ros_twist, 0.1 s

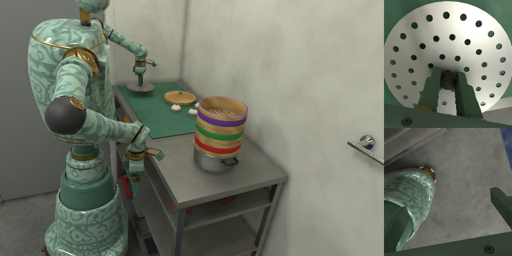R 239 -380 892, -1 0 -100, 1 -100 0, 110. L 278 556 937, 2 0 -100, -24 -97 -1, 20. Base. Camera 227 -1201 1579, 21 86 -47, 98 -18 10

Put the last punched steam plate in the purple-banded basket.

right_twist: {linear: {x: 0.000, y: 0.000, z: 0.000}, angular: {x: 0.00, y: 0.00, z: 0.00}}
right_gripper: {position: 0.110}
left_twist: {linear: {x: 0.094, y: -0.208, z: 0.083}, angular: {x: -0.01, y: -0.02, z: 0.05}}
left_gripper: {position: 0.000}
cmd_vel: {linear: {x: 0.000, y: 0.000}, angular: {z: 0.00}}
